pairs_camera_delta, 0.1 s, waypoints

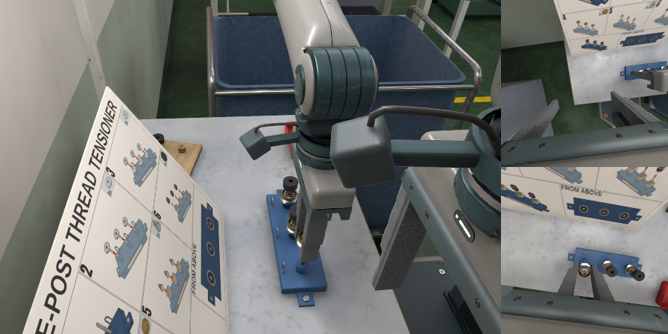R 80 110 599, -3 75 66, -10 -66 75, 29. L 129 142 313, -2 75 66, -10 -66 75, 128. Base. Camera 555, 2 -75 -66

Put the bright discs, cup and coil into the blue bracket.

R: position x=+0 y=+1 z=+1 grip=-29 | L: position x=+0 y=+0 z=+0 rotation rx=+0.0 ry=+0.0 rz=+0.0 | base forward=+0 left=+0 turn_left=+0.0
